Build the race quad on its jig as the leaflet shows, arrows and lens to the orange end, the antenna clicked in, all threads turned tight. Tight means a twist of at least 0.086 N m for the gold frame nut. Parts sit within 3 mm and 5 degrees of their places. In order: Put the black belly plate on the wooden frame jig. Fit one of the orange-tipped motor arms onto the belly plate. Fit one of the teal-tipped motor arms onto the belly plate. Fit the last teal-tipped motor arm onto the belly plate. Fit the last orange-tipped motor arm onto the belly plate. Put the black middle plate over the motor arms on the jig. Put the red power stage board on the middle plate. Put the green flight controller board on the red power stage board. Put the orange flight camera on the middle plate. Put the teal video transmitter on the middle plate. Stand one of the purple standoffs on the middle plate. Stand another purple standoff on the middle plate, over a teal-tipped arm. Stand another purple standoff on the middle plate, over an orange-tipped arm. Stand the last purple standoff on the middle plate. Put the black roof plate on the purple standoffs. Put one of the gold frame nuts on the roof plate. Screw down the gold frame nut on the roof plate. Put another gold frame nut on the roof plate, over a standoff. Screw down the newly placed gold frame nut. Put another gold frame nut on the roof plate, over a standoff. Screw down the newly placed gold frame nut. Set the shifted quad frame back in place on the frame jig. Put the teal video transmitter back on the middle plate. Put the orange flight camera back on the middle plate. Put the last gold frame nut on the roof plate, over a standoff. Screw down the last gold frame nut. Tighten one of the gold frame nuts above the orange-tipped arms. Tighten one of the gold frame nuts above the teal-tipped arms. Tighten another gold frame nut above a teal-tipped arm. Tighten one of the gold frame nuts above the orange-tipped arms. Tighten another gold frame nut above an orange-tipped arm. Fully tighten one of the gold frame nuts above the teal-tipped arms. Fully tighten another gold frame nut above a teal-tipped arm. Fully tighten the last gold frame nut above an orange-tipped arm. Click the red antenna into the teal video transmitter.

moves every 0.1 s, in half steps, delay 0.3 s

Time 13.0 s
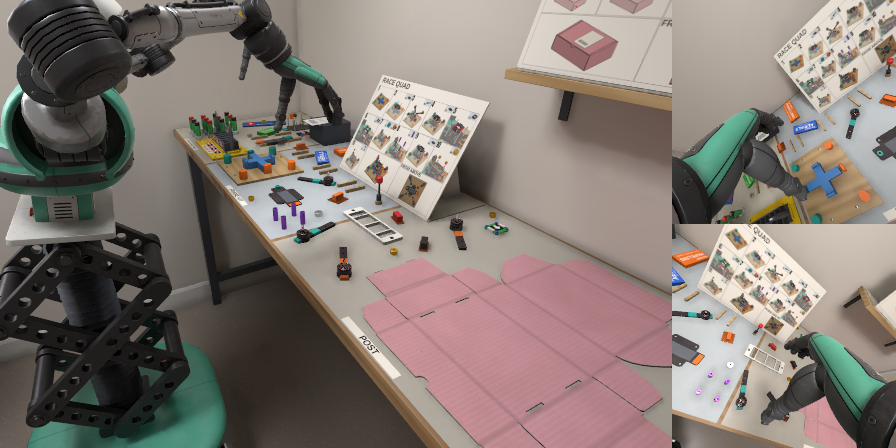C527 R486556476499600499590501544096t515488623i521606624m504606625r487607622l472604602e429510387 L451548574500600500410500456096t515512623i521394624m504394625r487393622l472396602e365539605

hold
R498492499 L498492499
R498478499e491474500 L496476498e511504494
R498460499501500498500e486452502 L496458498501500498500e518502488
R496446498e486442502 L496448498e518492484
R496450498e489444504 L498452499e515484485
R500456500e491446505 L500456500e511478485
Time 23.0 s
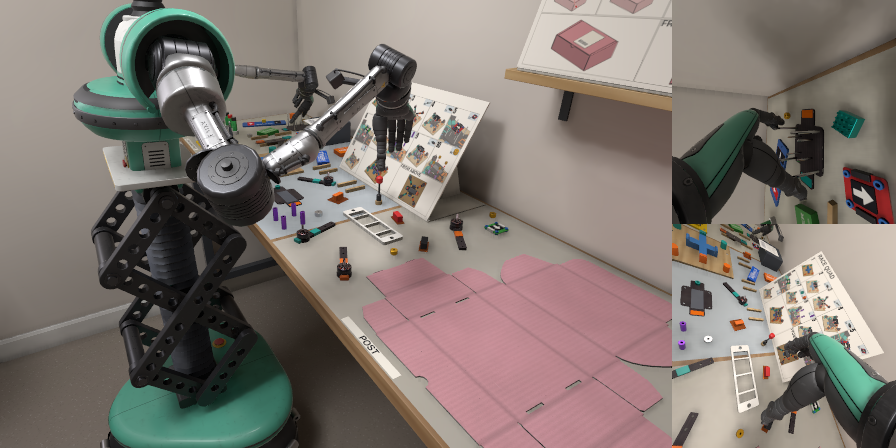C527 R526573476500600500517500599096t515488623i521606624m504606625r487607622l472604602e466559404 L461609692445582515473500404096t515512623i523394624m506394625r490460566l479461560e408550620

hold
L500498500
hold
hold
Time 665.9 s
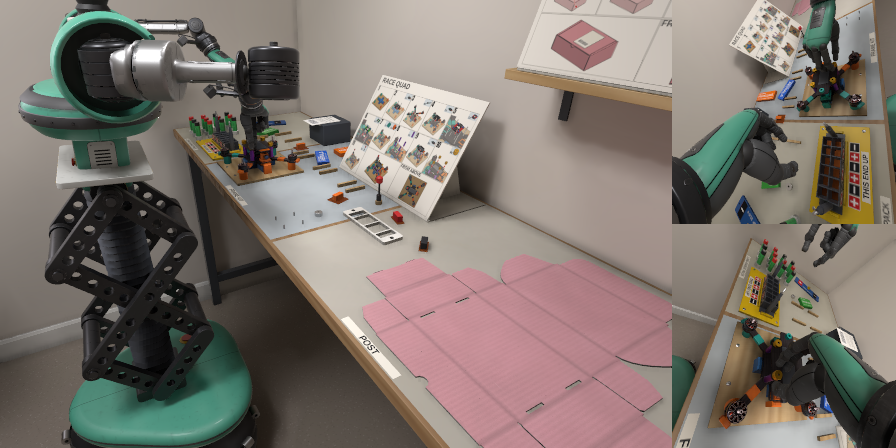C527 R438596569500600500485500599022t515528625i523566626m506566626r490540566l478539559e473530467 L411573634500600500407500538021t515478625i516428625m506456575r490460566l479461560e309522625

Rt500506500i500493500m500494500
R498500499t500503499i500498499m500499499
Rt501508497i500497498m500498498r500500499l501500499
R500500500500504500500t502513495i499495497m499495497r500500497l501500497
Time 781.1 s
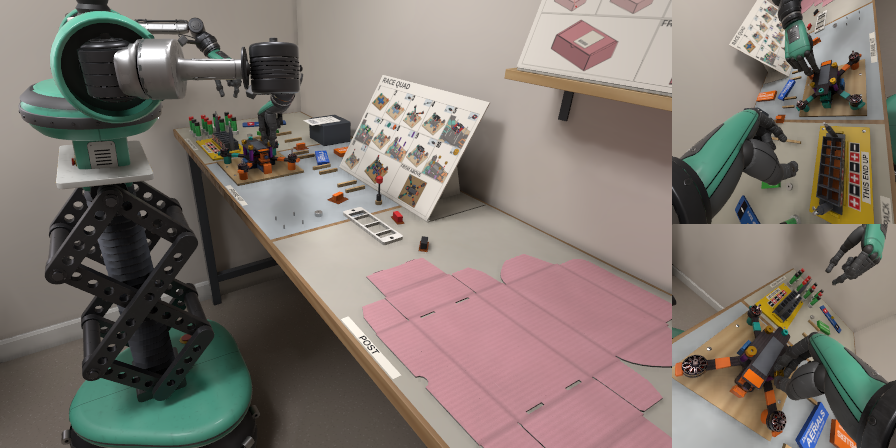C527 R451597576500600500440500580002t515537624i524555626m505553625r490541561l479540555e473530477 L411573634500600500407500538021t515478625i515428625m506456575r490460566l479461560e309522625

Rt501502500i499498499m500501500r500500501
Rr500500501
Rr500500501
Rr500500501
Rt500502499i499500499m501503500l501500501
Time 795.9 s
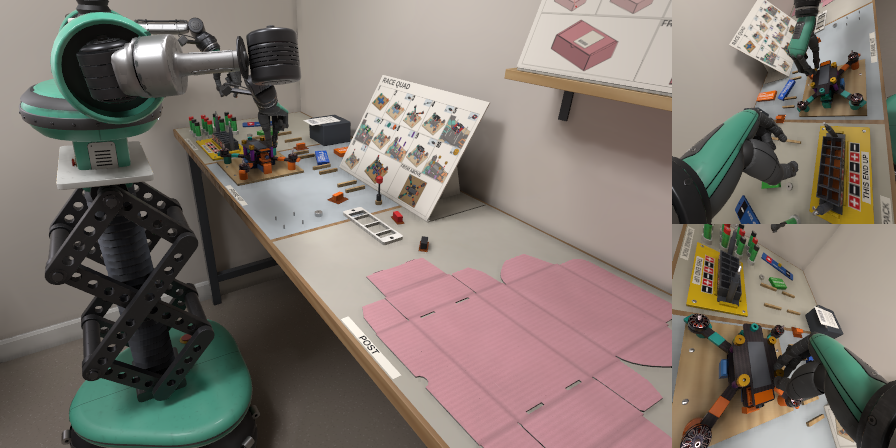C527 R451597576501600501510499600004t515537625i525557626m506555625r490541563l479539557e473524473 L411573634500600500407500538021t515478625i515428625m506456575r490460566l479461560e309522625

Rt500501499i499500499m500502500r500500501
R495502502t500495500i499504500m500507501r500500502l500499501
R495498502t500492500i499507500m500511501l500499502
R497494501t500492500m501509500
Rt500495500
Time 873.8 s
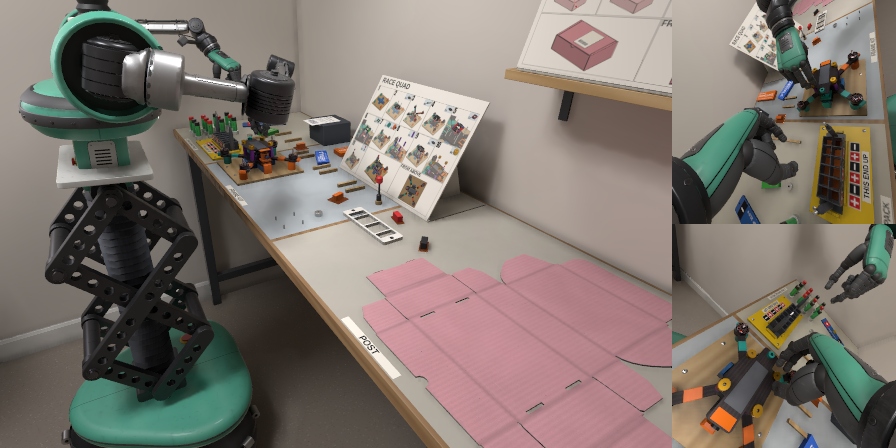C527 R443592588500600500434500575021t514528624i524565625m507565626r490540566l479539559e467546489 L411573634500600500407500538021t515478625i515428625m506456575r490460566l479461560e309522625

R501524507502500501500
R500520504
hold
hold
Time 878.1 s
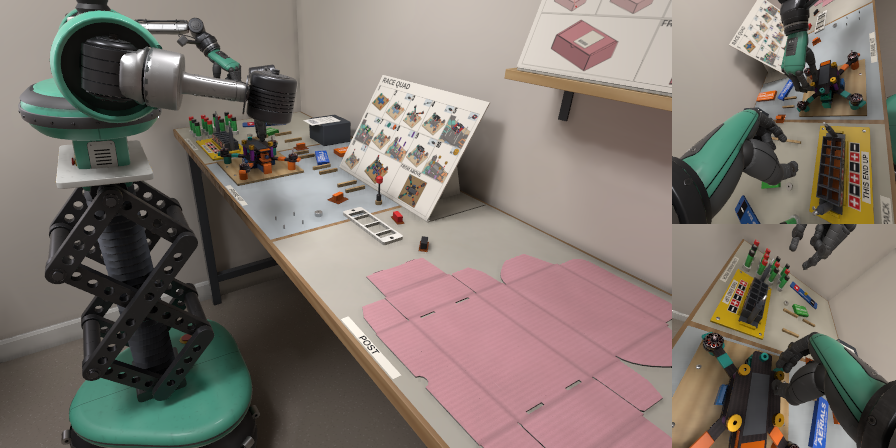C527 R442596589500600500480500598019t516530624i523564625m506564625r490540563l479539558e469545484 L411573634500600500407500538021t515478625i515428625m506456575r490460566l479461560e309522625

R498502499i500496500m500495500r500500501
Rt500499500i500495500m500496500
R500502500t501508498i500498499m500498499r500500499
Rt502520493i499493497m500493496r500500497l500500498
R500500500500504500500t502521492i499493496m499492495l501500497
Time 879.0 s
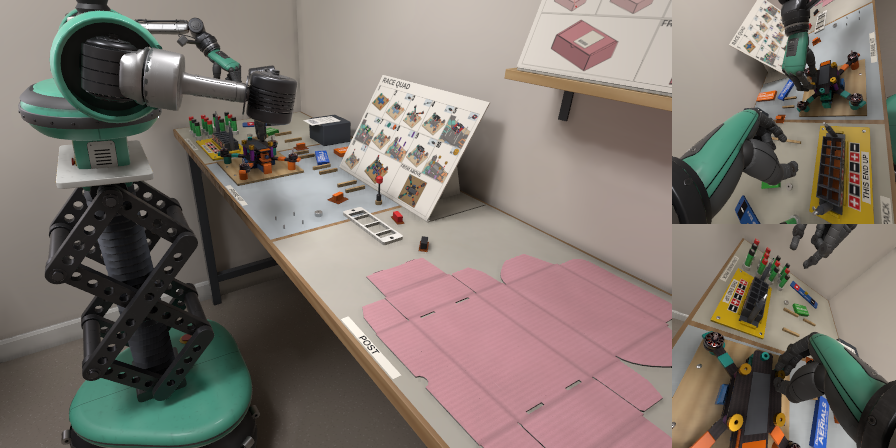C527 R442597589500600500481500598007t515535624i523557624m506558624r490540564l479539558e469545484 L411573634500600500407500538021t515478625i515428625m506456575r490460566l479461560e309522625

R499498502501536498500t502525489i498492497m499485493r500501497l500500498
R502498501t502526487i498492496m499485492l500500498
R502500501500502500500i499494497r500501498l500501498
Rt502528487i499492497m498482491r500501498l500501498
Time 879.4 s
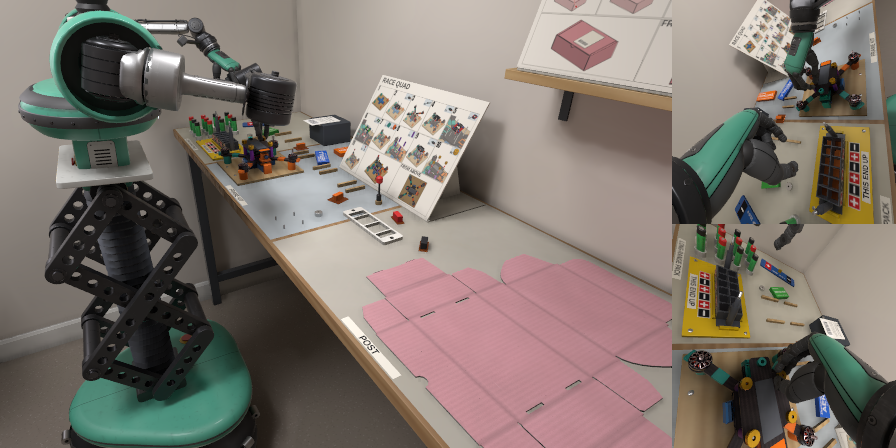C527 R442597589500600500519500598002t516538623i523553623m506558624r490540560l479540555e468546485 L410573634500600500407500538021t515478625i515428625m506456575r490460566l479461560e309522625

Rt501520491i499495498m498487493
Rt498503499i500502501m500496498r500500501l500500501
Rt497495501i500504501m501501500
Rt497494501i501504501m501502500r500499501l500499501
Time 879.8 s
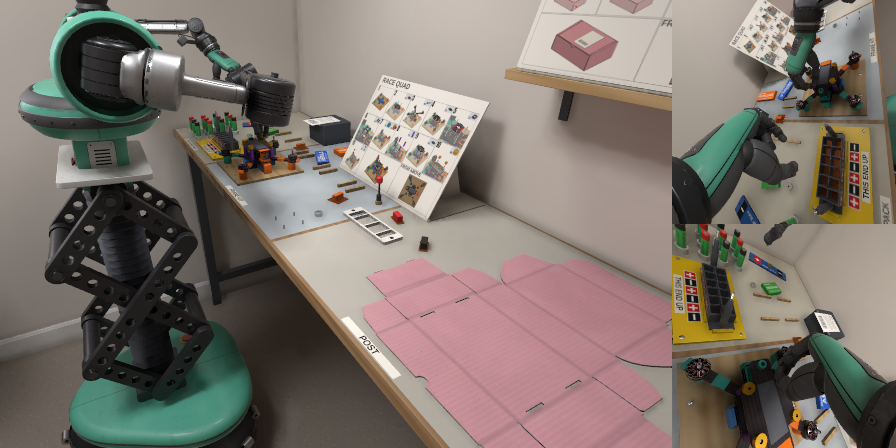C527 R442597589500600501525499597000t518543621i521547620m507558624r490541557l479541552e468546486 L410573634500600500407500538021t515478625i515428625m506456575r490460566l479461560e309522625

Rt496495501i501505501m500503500
Rt497496501m500503500
Rt497496500i500503500m500503500
Rt497496500i500501500r500500501
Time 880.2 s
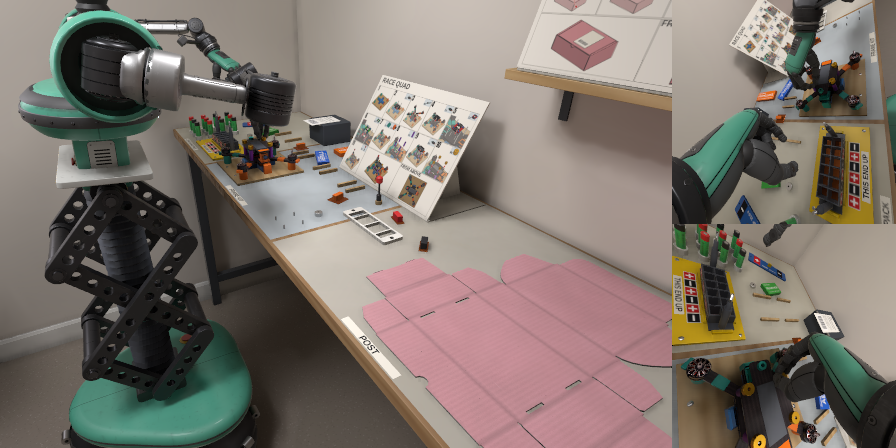C527 R442596590500600501525499597002t519539622i522552622m507560625r490541558l479541553e468546486 L410573634500600500407500538021t515478625i515428625m506456575r490460566l479461560e309522625

R500500500i500504501m500501500r500500504l501499503
R500498500t499497501i501505502m499501500r500500505l501499504
R500496500i501506502r500500505l501500505
Rt500498501i501505502r499500504
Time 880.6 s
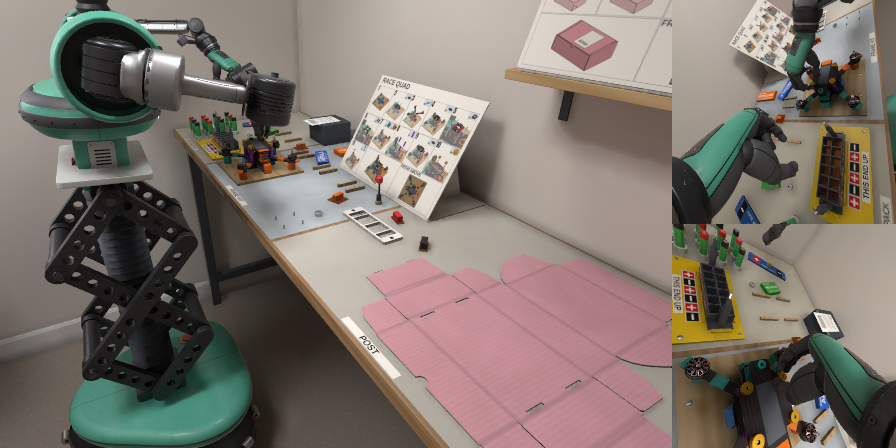C527 R442597589500600501525499597011t516533623i522556622m508564625r491541558l478540553e468546486 L411573634500600500407500538021t515478625i515428625m506456575r490460566l479461560e309522625

Rl500500502
Rl500500501
Ri500501500r500500501l500500501
R501500498500498500500t500499500i500501500
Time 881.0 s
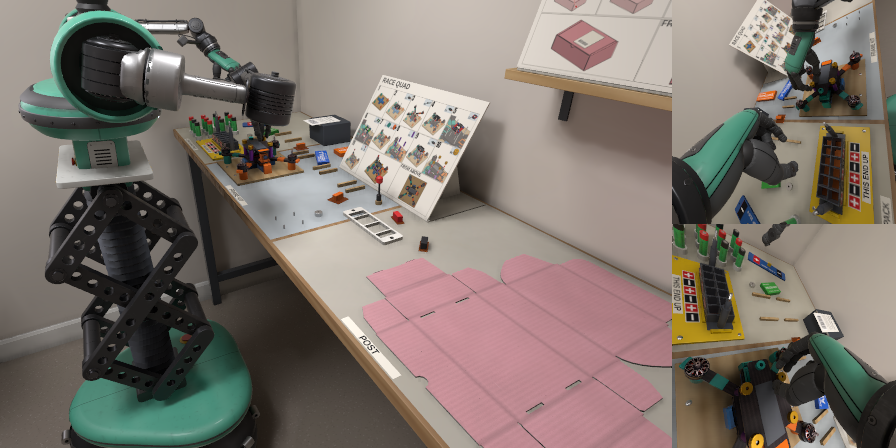C527 R442596589500600501525499597019t515530624i523563625m507564625r490540565l479539558e468546486 L411573634500600500407500538021t515478625i515428625m506456575r490460566l479461560e309522625

R504500497500482500500i500501500
R506498497500464500500
R505498498500442500500
R503498499500424500500
R503498499500416500500
R500498500500416500500
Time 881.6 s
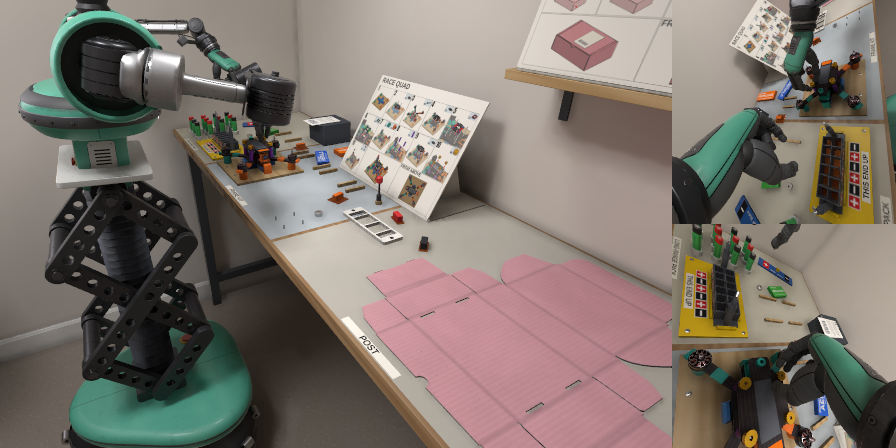C527 R443596589500600500512500599021t515529624i524564625m507565625r490540566l479539559e469545484 L411573634500600500407500538021t515478625i515428625m506456575r490460566l479461560e309522625

R500498500500416500500
R500498500502418501500
R498500499502430501500
R498500499500450500500
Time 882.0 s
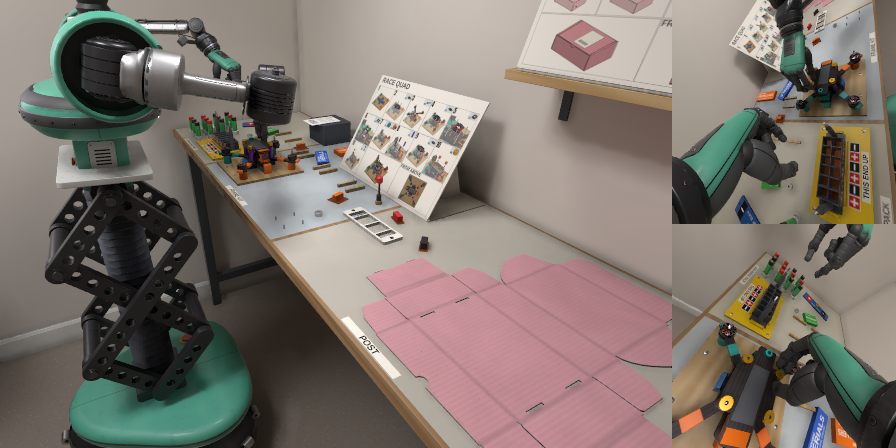C527 R443596589500600500455500589021t515529624i524564625m507565625r490540566l479539559e468545485 L411573634500600500407500538021t515478625i515428625m506456575r490460566l479461560e309522625

R498502499500474500500
R500502500500490500500
R501502498
hold
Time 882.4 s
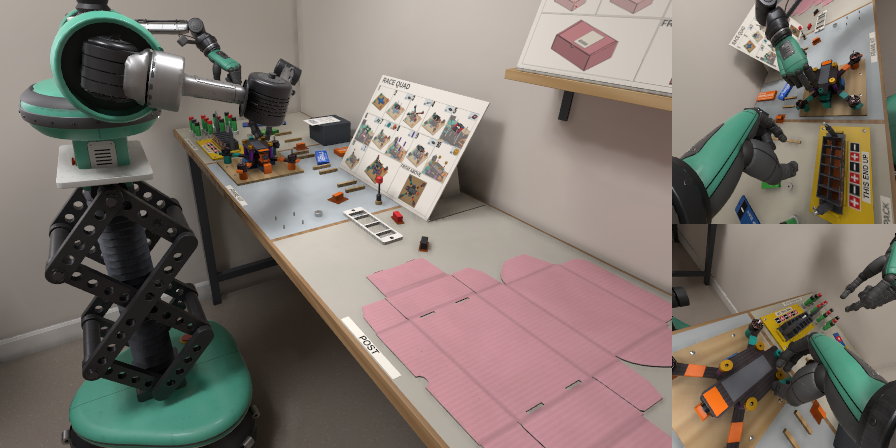C527 R443596589500600500418500557021t515529624i524564625m507565625r490540566l479539559e464548494 L411573634500600500407500538021t515478625i515428625m506456575r490460566l479461560e309522625

hold
hold
R500500500t500505500i500496500m500496500
Re504492500
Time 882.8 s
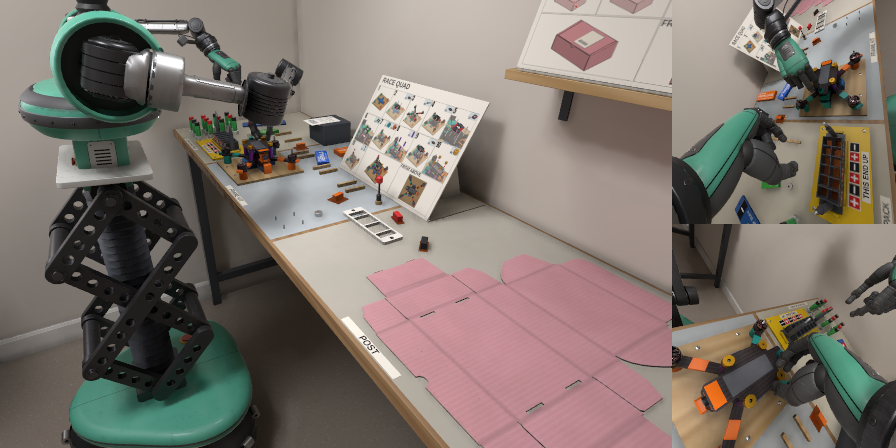C527 R443597589500600500415500553021t515529624i524564625m507565625r490540566l479539559e464548496 L411573634500600500407500538021t515478625i515428625m506456575r490460566l479461560e309522625

Rt500505500i500496500m500496500
R500500500t500504500i500496500m500496500
Rt501508498i500496499m500497499r500500499
Rt502519493i499491497m499492496r500500497l500500497
Rt502521492m499492496l501500497
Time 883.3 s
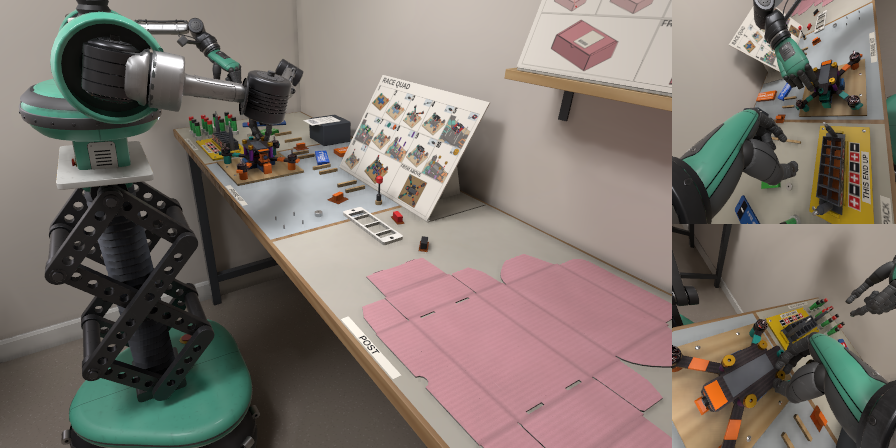C527 R443597589500600500415500553012t515533624i524560625m507560625r490540566l479539559e464547495 L411573634500600500407500538021t515478625i515428625m506456575r490460566l479461560e309522625

Rt502520492i498491497m499491496r500500497
Rt503521491i498491496m500489495r500500497l501501498
Rt503524489i497489495m500487494l500500498
Rt504527487i497488495r500500497l500500498
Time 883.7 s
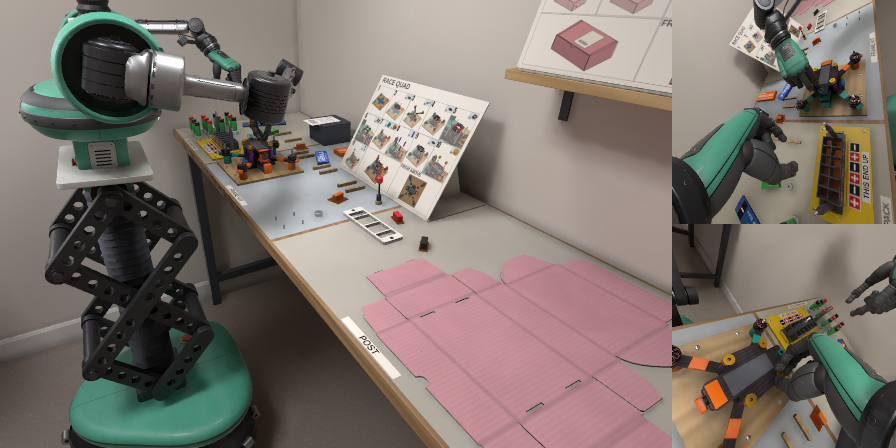C527 R444597589500600500415500553003t515539623i524556624m506558624r490540563l479539557e464547496 L411573634500600500407500538021t515478625i515428625m506456575r490460566l479461560e309522625

Rt504527487l500500498
R498500499500516500500t503522490i498490496m499490495r500501497l500501498
R497500501500540500500l500501498
R497500501498558499500t503520492i498491497m499491496r500501498l500501498
R499500502500566500500t504519493i499493498m500491496r500501498
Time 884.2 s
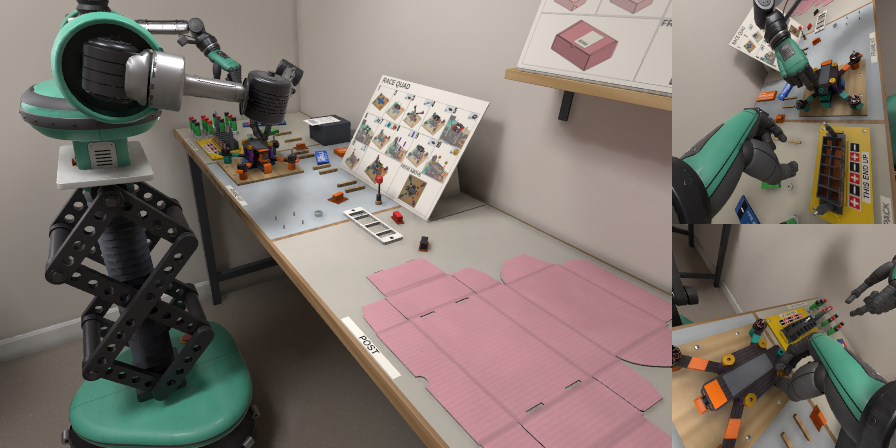C527 R444597589500600501415499553004t515538623i523557625m506558624r490540560l479540554e464547495 L411573634500600500407500538021t515478625i515428625m506456575r490460566l479461560e309522625

R499500502502554501500t506518493l500501499
Ri499494498m500491496r500501499
R499500502500506500500t507516494i498496498m500492496r499501499
Rt507515495i498497498r499501499
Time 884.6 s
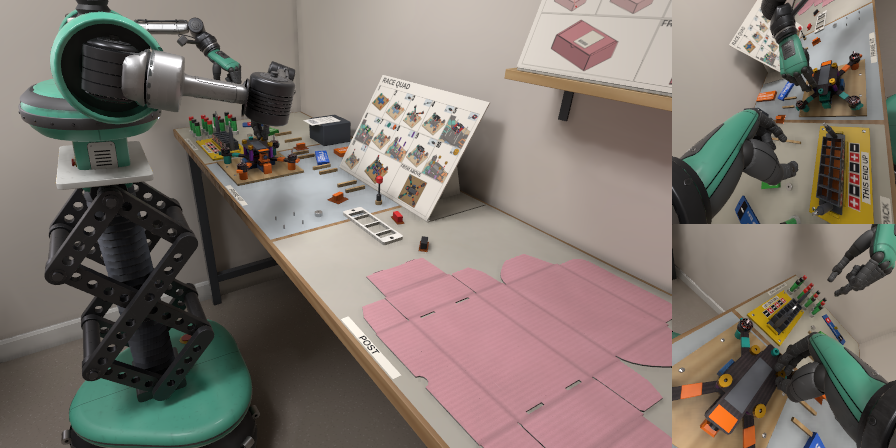C527 R443597589500600500440500580005t512537624i523556625m506559625r490541557l478541552e468546488 L411573634500600500407500538021t515478625i515428625m506456575r490460566l479461560e309522625

hold
Rt503508498i500498500m499495499
Rt495499500i501500501m500500501r501500500
Rt495498499i501501500m500501500
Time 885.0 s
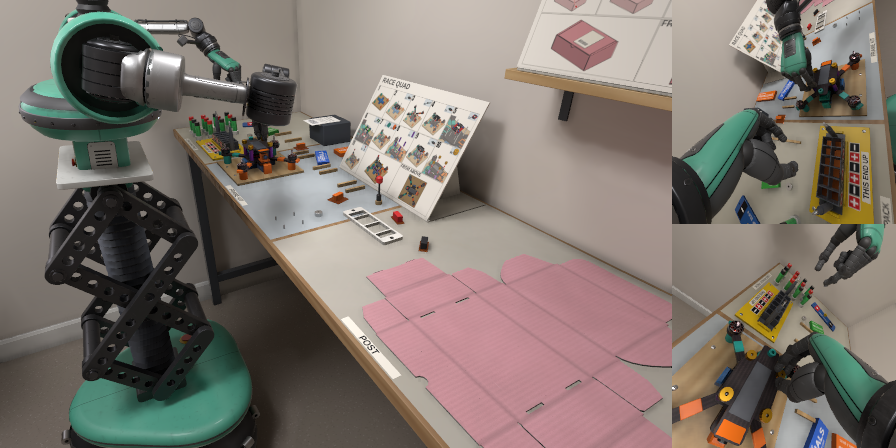C527 R443597589500600501450499587006t513536624i523555624m506560625r490542556l478542551e468546486 L411573634500600500407500538021t515478625i515428625m506456575r490460566l479461560e309522625

Rt495498500i500502500m500502500
Rt497498500i500503500m500502500
Rt499498500i500504500m500503500
Rt499497500i500504500
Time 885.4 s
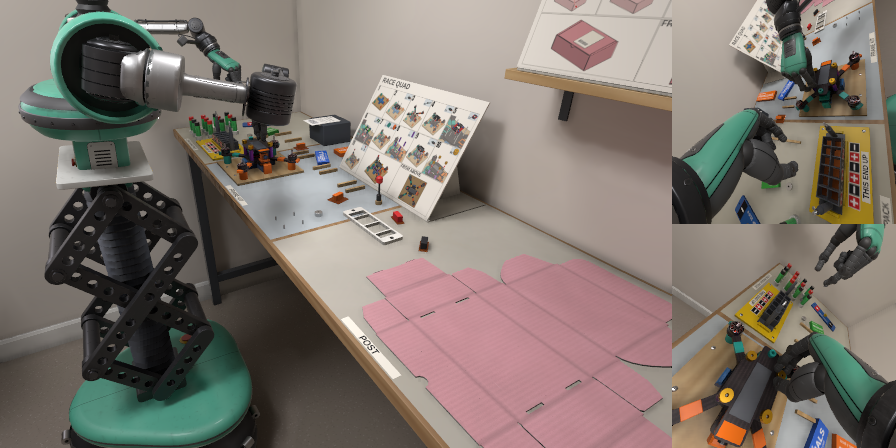C527 R443597589500600501450499587008t515535624i524555625m506560626r490542556l478542551e468546486 L410573634500600500407500538021t515478625i515428625m506456575r490460566l479461560e309522625

Ri500503500
Rt501498500i500503501r499499502l500499501
Rt502499500r500498506l501498505
R500498500i500502500r500499505l500499503
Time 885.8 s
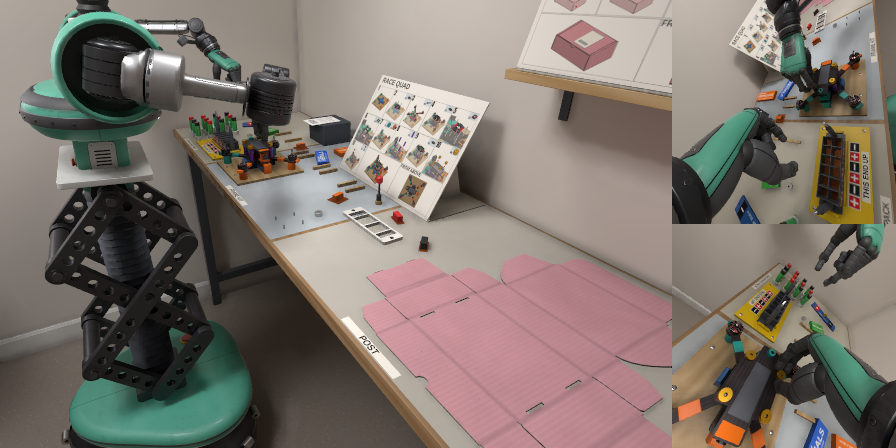C527 R443597589500600501450499587015t512532624i524560624m506563625r491542556l478542551e468546486 L411573634500600500407500538021t515478625i515428625m506456575r490460566l479461560e309522625

R500496500l501498503
Rt501500500i500501500r500500502l500499504
hold
Rr500500502
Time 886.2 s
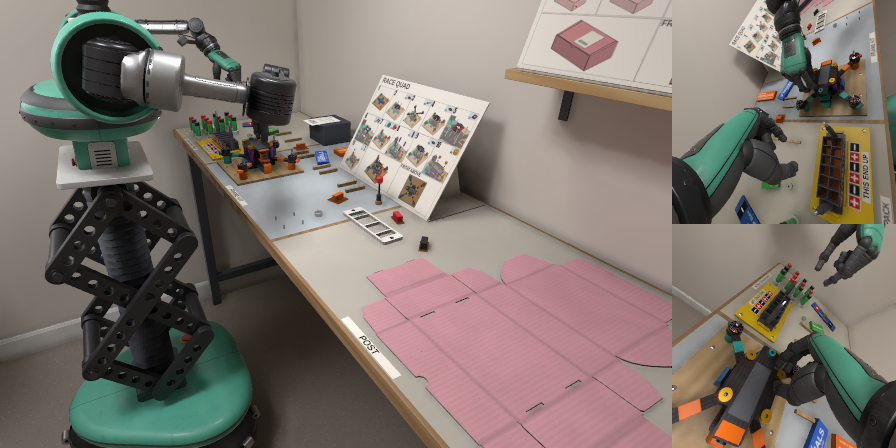C527 R443597589500600501450499587018t514530624i524563625m506564625r490541561l478540555e468546486 L411573634500600500407500538021t515478625i515428625m506456575r490460566l479461560e309522625

Rr500500502l501500502
hold
R500498500500492500500t500499500i500501500m500501500r500500502
R500498500500474500500
R500500500500460500500
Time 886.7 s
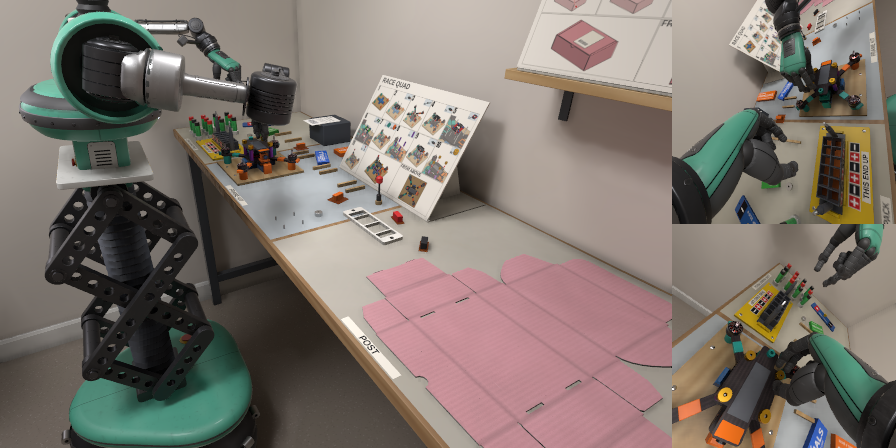C527 R443596589500600501450499587019t515530624i524564625m506564625r490541564l478539559e468545486 L411573634500600500407500538021t515478625i515428625m506456575r490460566l479461560e309522625

R500500500498454499500e489500530
R500500500500464500500
R500502500
hold
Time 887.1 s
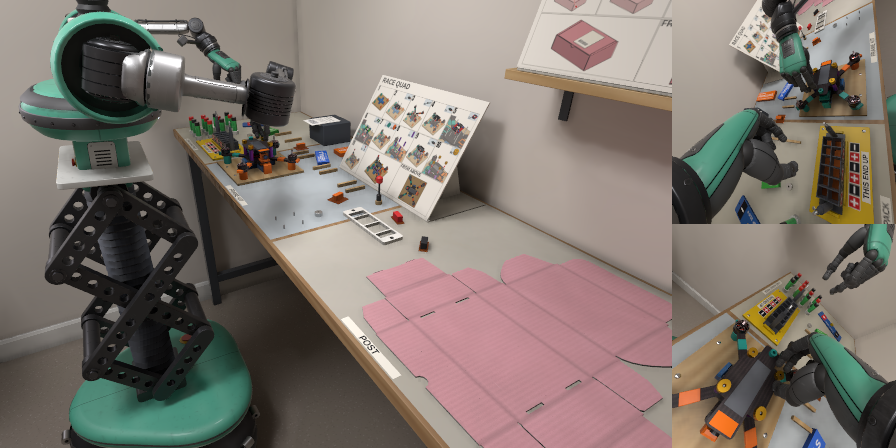C527 R443596589500600501436499577021t514529624i524565625m506565625r490541565l479539560e467547488 L411573634500600500407500538021t515478625i515428625m506456575r490460566l479461560e309522625

hold
hold
hold
R500500500t501502500i500498500m500497500
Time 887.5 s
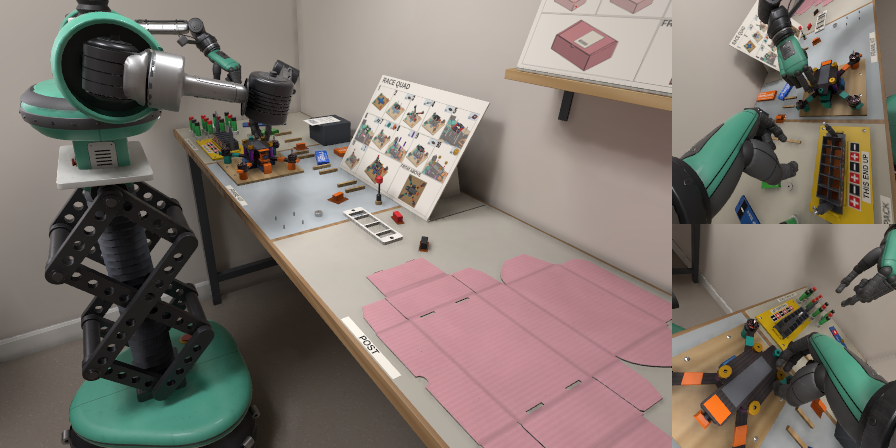C527 R443596589500600501425499566021t514529624i524565625m506565625r490541565l479539560e466547492 L411573634500600500407500538021t515478625i515428625m506456575r490460566l479461560e309522625

Rt501504500i500495500m500495500
R500500500m500495500
Rt500504500i500495500m500495500
Rt500503500
R498500499500504500500t500501500
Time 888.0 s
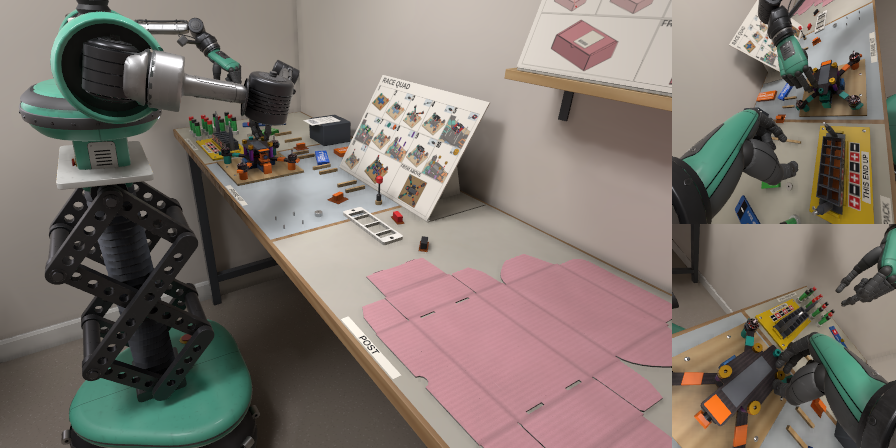C527 R443597589500600501425499566015t515532624i524562625m506561625r490541565l479539560e466547492 L411573634500600500407500538021t515478625i515428625m506456575r490460566l479461560e309522625

R497500501500526500500t501508498i499496499m500496498r500500499l500500499
R500500500500552500500t501515494i498494497m500493496r500500497l500500497
R500500500500564500500t502514495l501500497
R497498501500560500500t503516494i499494497m499493496r499500497
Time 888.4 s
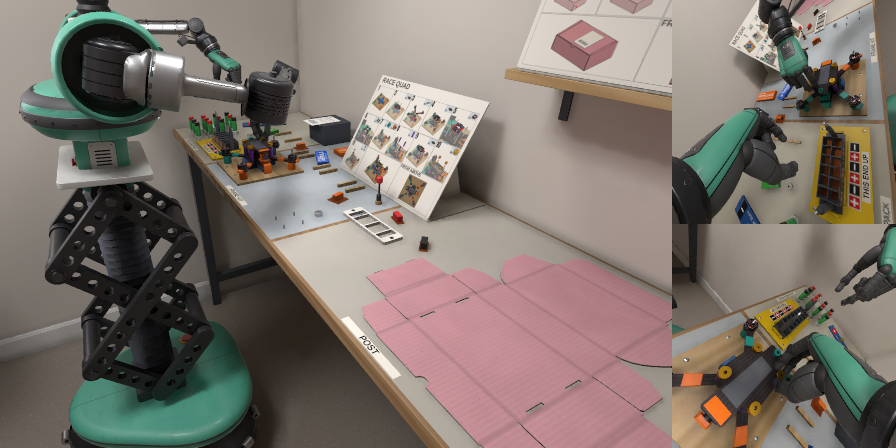C527 R443597589500600501427500569010t515533624i524558625m506558626r490541565l479539560e466547491 L411573634500600500407500538021t515478625i515428625m506456575r490460566l479461560e309522625

R499498502500538500500t504520493i499492497m499489495r499500497l501500497e507482486
Rt503521492
Rt502523491i498493498m499487494r500500497l500500498
Rt502525489i498492497m499485493r500501497l500500498
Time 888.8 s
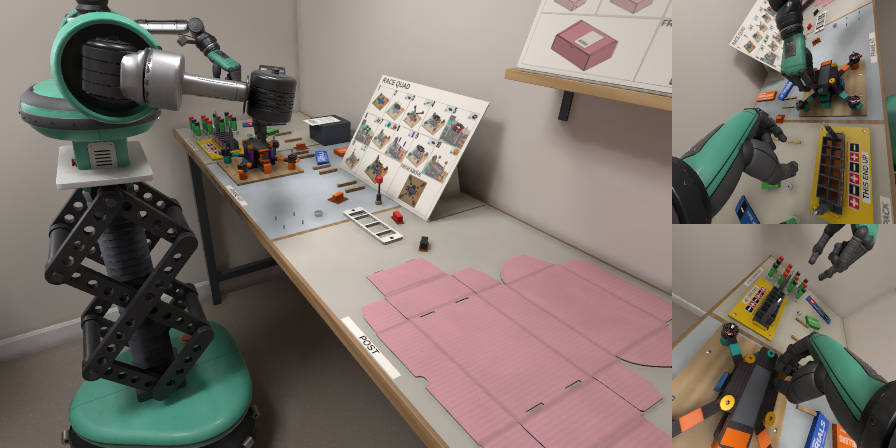C527 R443597589500600500462500592007t516535623i523555624m506559625r490541562l479539557e469544485 L410573634500600500407500538021t515478625i515428625m506456575r490460566l479461560e309522625

Rt502521491i498494497m499488494r500500498
Rt501507498i500498499m500496498r500500501l501500500
R502498501500502500500t500499500i500501500m499500500l500500501
Rt500498500i500501500m500501500
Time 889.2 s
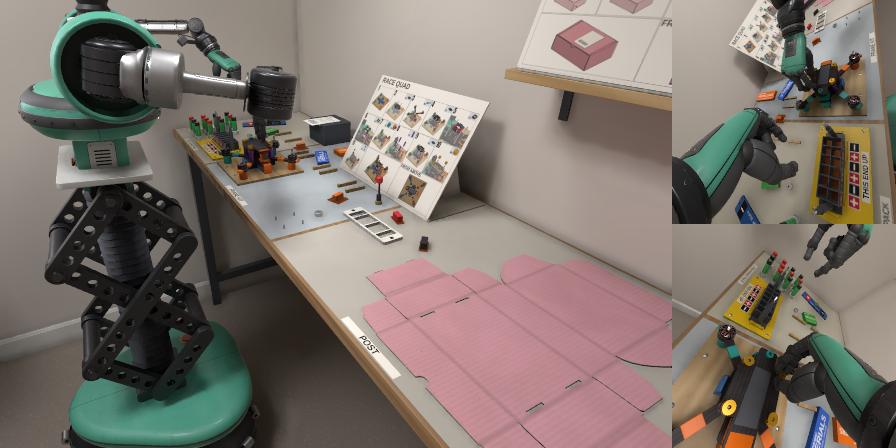C527 R443597589500600500464500593005t516536623i523554624m507559625r490541558l479539554e469543485 L410573634500600500407500538021t515478625i515428625m506456575r490460566l479461560e309522625

Rt500498500i500502500m500502500
Rt500498500i500502500m500502500
Rt500498500i500503500m500503500
hold
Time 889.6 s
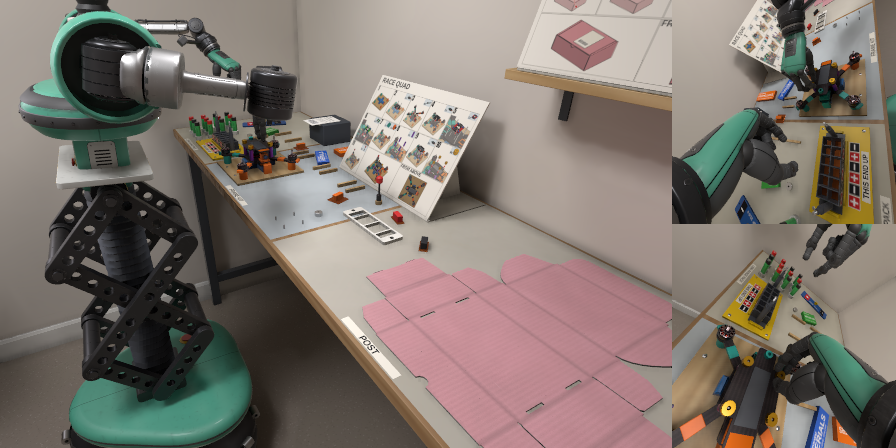C527 R443597589500600500465500594010t516533624i524556624m506560625r490541560l478539554e469543485 L411573634500600500407500538021t515478625i515428625m506456575r490460566l479461560e309522625

Rr500500501l501500501
Ri500503501m500501500r500500502l501500502
Rt499499501i500503501m500501500r500500504l500500503
R500498500i500503501r500500504l500500503
R500496500i500502501r500499503l500500503
Rt500499500r500500502
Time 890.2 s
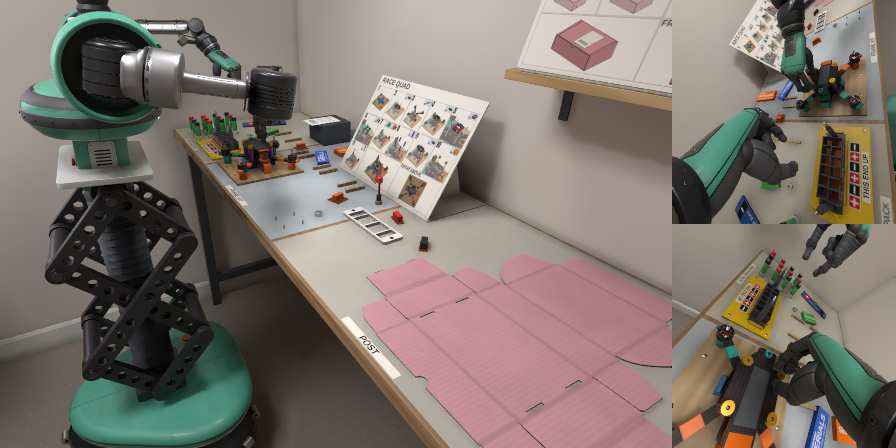C527 R443597589500600500465500594016t516531624i524561625m506564625r490541561l479539556e469543485 L411573634500600500407500538021t515478625i515428625m506456575r490460566l479461560e309522625

Ri500501500
Rr500500501
hold
R500498500t500499500i500501500m500501500
R500488500
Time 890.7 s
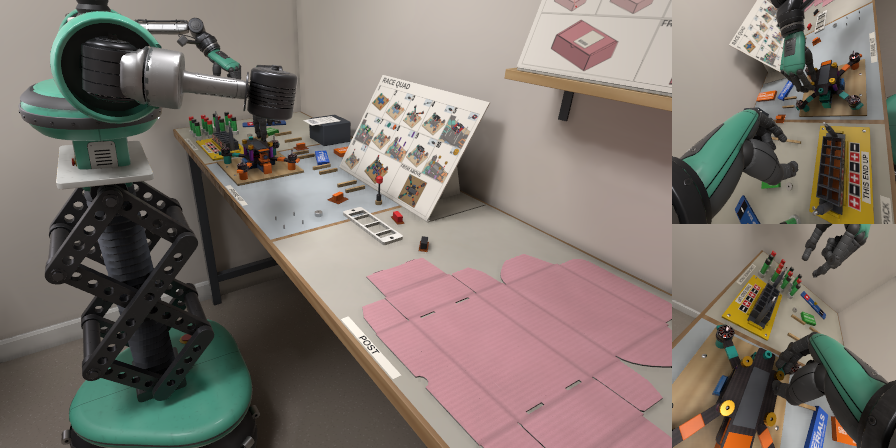C527 R443596589500600500465500594020t515529624i524564625m507564625r490540566l479539559e469543485 L411573634500600500407500538021t515478625i515428625m506456575r490460566l479461560e309522625

R496478498i500501500
R483474489500508500500
R466478480500520500500
R448486470500530500500
R442496465500534500500
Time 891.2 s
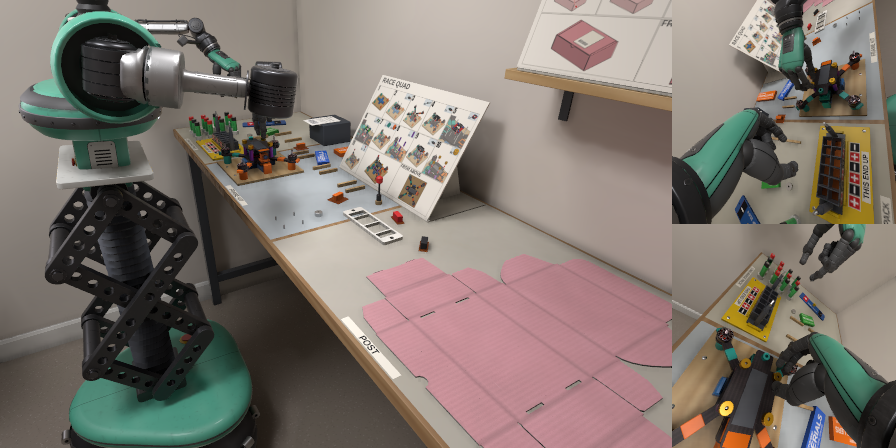C527 R442593589500600500466500594021t515528624i524565625m507565625r490540566l479539559e470542485 L411573634500600500407500538021t515478625i515428625m506456575r490460566l479461560e309522625

R455504474500526500500
R476510485499514502500
R489508494499506502500
hold
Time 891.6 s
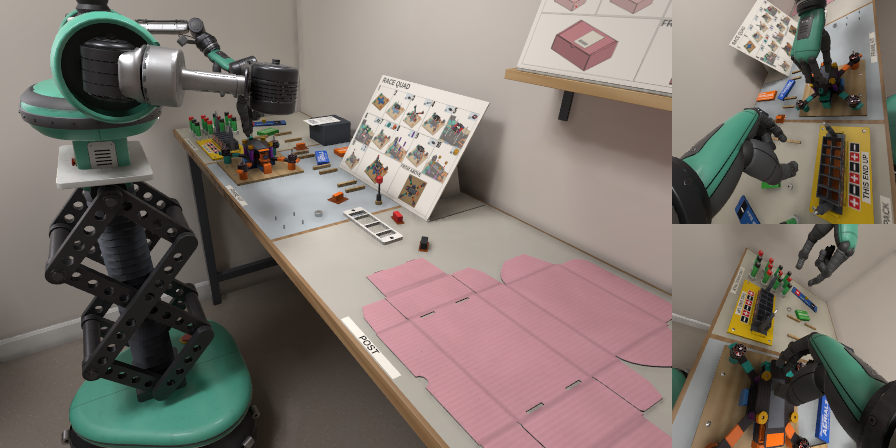C527 R432591582501600501486499599022t515528624i524565625m507565625r490540566l479539559e471540481 L411573634500600500407500538021t515478625i515428625m506456575r490460566l479461560e309522625

R500500500
hold
R500502500t500501500i500499500m500499500
R502514501e499500502
R501526503
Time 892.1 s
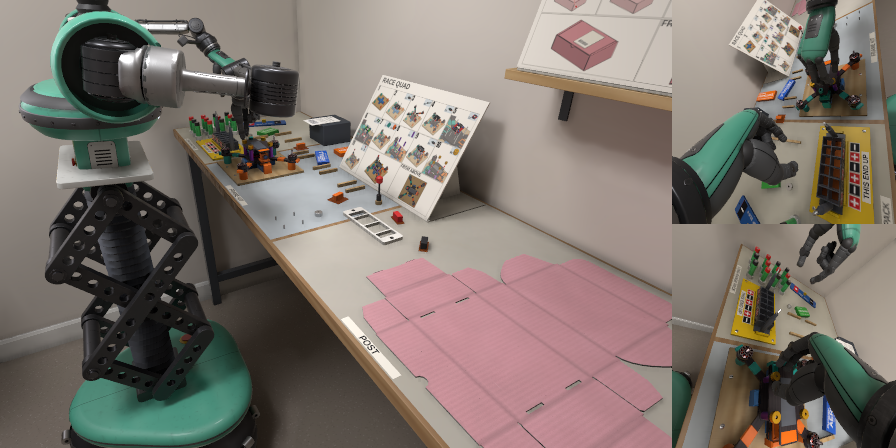C527 R430592581500600500490500600022t515528624i524565625m507565625r490540566l479539559e471541481 L411573634500600500407500538021t515478625i515428625m506456575r490460566l479461560e309522625

R500520500
hold
hold
hold
